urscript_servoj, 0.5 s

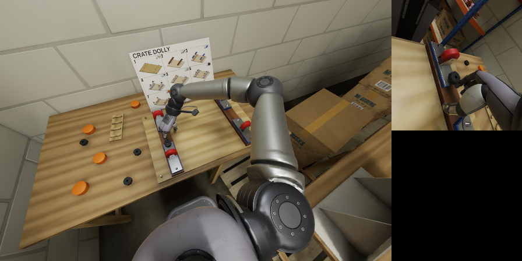R joints 102 38 63 91 -41 -62 -87, 448 -43 68, 0 0 -100, -49 87 0, 27, tips 13 13 104, 11 68 105, 6 36 62, -8 34 55. Torso joints 734. Base. Head -23 57. Camera 117 -27 593, 50 -21 -84, -39 -92 0
servoj([1.7747, 0.6668, 1.0913, 1.5957, -0.7152, -1.0825, -1.5191])
rq_move(171)
set_thumb([0.013, 0.013, 0.104])
set_index([0.011, 0.068, 0.105])
set_middle([0.006, 0.036, 0.062])
set_ring([-0.008, 0.034, 0.055])
set_torso([0.734])
set_base([0.000, 0.000, 0.0000])
set_head([-0.3982, 0.9994])

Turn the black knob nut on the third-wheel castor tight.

servoj([1.8252, 0.7566, 1.0444, 1.7840, -0.7589, -1.0124, -1.4591])
rq_move(176)
set_thumb([0.013, 0.013, 0.105])
set_index([0.013, 0.065, 0.105])
set_base([0.000, 0.000, -0.0004])
